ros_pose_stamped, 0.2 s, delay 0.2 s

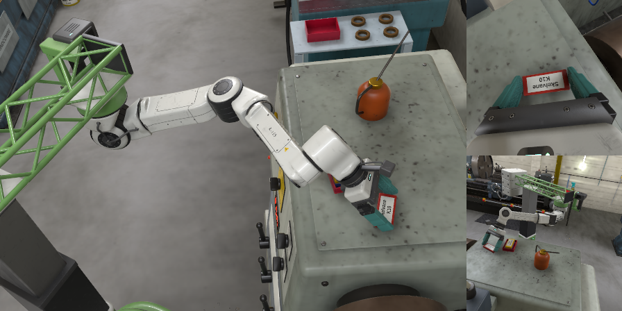R 358 -785 21, 12 -63 -77, -98 -19 0, 89. Camera -293 -859 943, 53 39 -75, 48 -87 -11
pose: {position: {x: 0.3579, y: -0.7853, z: 0.0214}, orientation: {x: 0.725, y: -0.598, z: 0.263, w: 0.218}}
gripper: {position: 0.0894}

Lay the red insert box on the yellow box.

pose: {position: {x: 0.3640, y: -0.7743, z: 0.0607}, orientation: {x: 0.688, y: -0.640, z: 0.252, w: 0.233}}
gripper: {position: 0.0849}
